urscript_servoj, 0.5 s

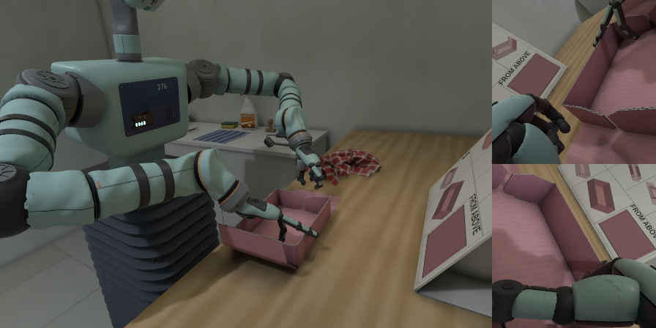R joints 64 51 -71 114 51 -68 77, 493 -79 23, 8 2 -100, 87 49 8, 81, tips 82 -19 65, 18 56 105, 4 130 84. L joints 59 69 -69 120 51 -46 65, 483 156 45, 10 -14 -99, -84 52 -15, 30, tips 13 -10 91, 13 -68 91, 5 -37 62. Torso joints 230. Base. Camera 746 -498 376, -54 77 -34, 83 55 -8
servoj([1.1086, 0.8886, -1.2328, 1.9889, 0.8919, -1.1913, 1.3433]) # right
rq_move(0) # right
set_thumb([0.082, -0.019, 0.065]) # right
set_index([0.018, 0.056, 0.105]) # right
set_middle([0.004, 0.130, 0.084]) # right
servoj([1.0321, 1.2127, -1.2020, 2.0960, 0.8910, -0.8015, 1.1362]) # left
rq_move(161) # left
set_thumb([0.013, -0.010, 0.091]) # left
set_index([0.013, -0.068, 0.091]) # left
set_middle([0.005, -0.037, 0.062]) # left
set_torso([0.230])
set_base([0.000, 0.000, 0.0000])

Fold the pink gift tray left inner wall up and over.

servoj([1.1098, 0.8815, -1.2438, 1.9768, 0.8995, -1.1928, 1.3306]) # right
set_thumb([0.079, -0.020, 0.069]) # right
set_index([0.018, 0.057, 0.106]) # right
set_middle([0.010, 0.122, 0.093]) # right
servoj([1.3255, 1.3226, -1.6088, 1.9681, 1.3827, -0.2222, 0.2136]) # left
set_middle([0.005, -0.036, 0.062]) # left
